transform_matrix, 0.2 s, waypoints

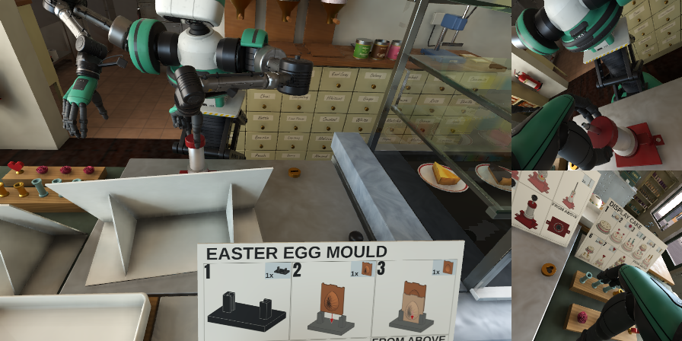R 456 -219 174, 0 0 -100, 100 0 0, 96, tips 15 -12 123, 21 106 124, 4 106 125, -13 107 122, -28 104 102. L 472 107 184, 0 0 -100, 86 50 0, 48, tips 17 -15 124, 24 -79 125, 6 -78 125, -11 -43 56, -22 -42 51. Base. Camera 1132 378 607, -79 -11 -60, -17 98 5
right matrix: 0.000 1.000 0.002 0.456 1.000 0.000 0.001 -0.219 0.001 0.002 -1.000 0.174; gripper: 0.096; thumb: 0.015 -0.012 0.123; index: 0.021 0.106 0.124; middle: 0.004 0.106 0.125; ring: -0.013 0.107 0.122; little: -0.028 0.104 0.102
left matrix: -0.504 0.864 0.003 0.472 0.864 0.504 -0.004 0.107 -0.005 0.000 -1.000 0.184; gripper: 0.048; thumb: 0.017 -0.015 0.124; index: 0.024 -0.079 0.125; middle: 0.006 -0.078 0.125; ring: -0.011 -0.043 0.056; little: -0.022 -0.042 0.051
base: 0.000 0.000 0.000

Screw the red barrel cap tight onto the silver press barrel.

right matrix: 0.000 1.000 0.001 0.457 1.000 0.000 0.001 -0.220 0.001 0.001 -1.000 0.174
left matrix: -0.496 0.868 0.000 0.472 0.868 0.496 -0.001 0.106 -0.001 0.000 -1.000 0.184; gripper: 0.033; thumb: 0.014 -0.032 0.121; index: 0.023 -0.069 0.124; middle: 0.006 -0.070 0.123; ring: -0.010 -0.043 0.056; little: -0.021 -0.041 0.051
